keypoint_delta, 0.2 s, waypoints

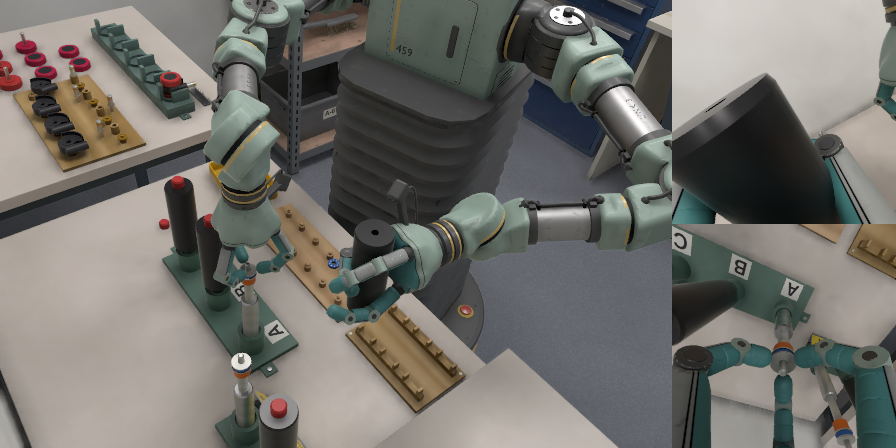R -86 666 583, 0 100 0, 50 0 -87, 24, tips 0 -21 133, 17 9 133, -17 9 133. L 36 549 460, -86 0 -50, -50 0 86, 30, tips 0 -15 123, 19 -14 147, -28 -14 147. Base. Camera 871, 5 69 72, 100 -7 0

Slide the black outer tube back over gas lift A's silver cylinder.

R500500499494499509505500492t500496500i505503500m495504500 L500499500496502506502502495t500487488i499515498m497508499 B500500500
